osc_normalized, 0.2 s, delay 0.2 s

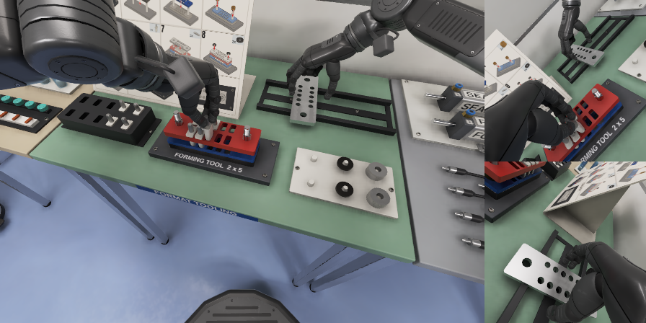R 627 -174 42, 0 0 -100, 28 96 0, 72, tips 15 3 124, 24 90 125, 6 90 125, -10 40 66, -22 39 60. L 454 63 120, 5 -6 -100, -84 54 -8, 1, tips 15 -38 124, 24 -53 126, 7 -55 125, -10 -41 61, -22 -40 55. Camera 160 0 397, 58 0 -82, 0 -100 0

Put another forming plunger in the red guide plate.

[0.000, 0.000, 0.000, 0.000, 0.000, 0.000, -0.50, 0.000, 0.000, 0.000, 0.000, 0.000, 0.000, 0.000, 0.000, 0.000, 0.000, 0.000, 0.000, 0.000, 0.000, 0.000, 0.000, 0.000, -0.062, 0.000, 0.000, 0.000, 1.00, 0.000, 0.000, 0.000, 0.000, 0.000, 0.000, 0.000, 0.000, 0.000, 0.000, 0.000, 0.000, 0.000, 0.000, 0.000]
